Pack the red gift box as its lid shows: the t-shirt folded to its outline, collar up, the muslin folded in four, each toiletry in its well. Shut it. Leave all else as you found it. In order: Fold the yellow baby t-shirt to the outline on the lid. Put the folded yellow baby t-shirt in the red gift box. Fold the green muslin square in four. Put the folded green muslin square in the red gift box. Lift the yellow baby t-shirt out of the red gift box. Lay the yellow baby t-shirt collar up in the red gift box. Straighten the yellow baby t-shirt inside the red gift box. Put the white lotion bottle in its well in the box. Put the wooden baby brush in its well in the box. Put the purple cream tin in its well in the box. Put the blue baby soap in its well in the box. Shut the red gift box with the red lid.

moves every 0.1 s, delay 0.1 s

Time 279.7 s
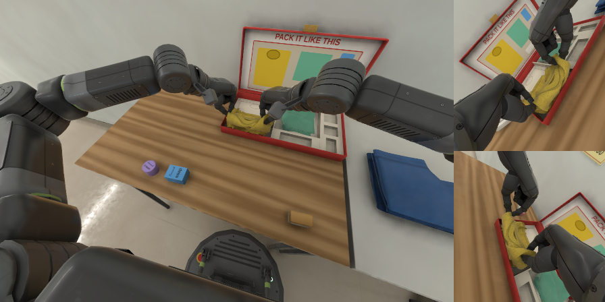C556 R528589333494599512455487588000t516540623i516556625m507545563r490543556l478542551e612554269 L497589344510599508422513438000t516459623i517445624m507455563r490457556l478458551e398551304

R491505474498496499500 L491505473499507502500
R492506474498496499500 L491506474499508502500
R492509475498496499500 L492509475498507502500
R492511476498497499500e501502499 L493511476498507502500
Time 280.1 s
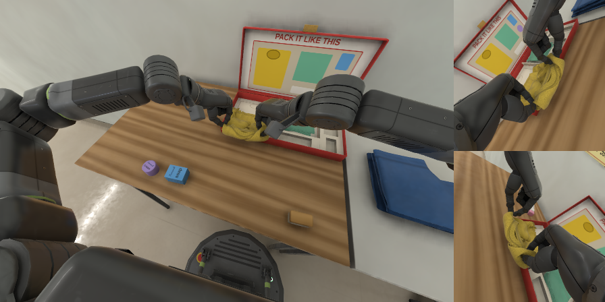C556 R525591323495599510450489586000t516540623i516556625m507545563r490543556l478542551e612555268 L494591334508599507416511447000t516459623i517445624m507455563r490457556l478458551e393552300

R492511477498497499500 L493511477499507502500
R492510477498497499500 L493510478499506502500t502474487
R493511478497497499500 L493510478498506502500
R493511479498497499500 L494510479498506502500e494500494
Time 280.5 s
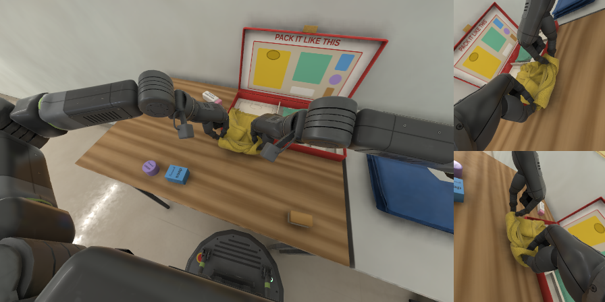C556 R521596314496600507446492584000t516540623i516556625m507545563r490543556l478542551e612557269 L491596325506600504411507455000t517459623i517445624m507455563r490457556l478458551e389553297

R494510481498497499500 L494511480499505502500e494500494
R494509482499497499500 L495509483500504502500
R495508484499497499500 L495508484500504501500
R496506488 L497506488499503501500
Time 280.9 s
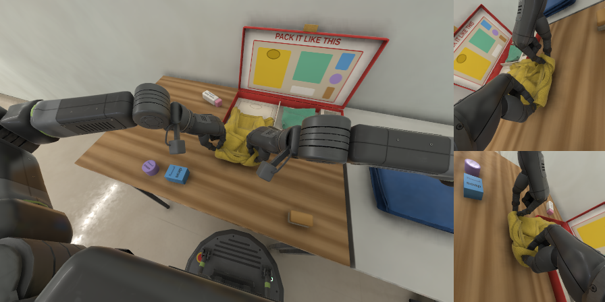C557 R519601306498600504442496582000t516540623i516556625m507545563r490543556l478542551e612559269 L488601316504600502408504461000t517459623i517445624m507455563r490457556l478458551e386553294

R498503494499499500500
hold
R501499499
hold
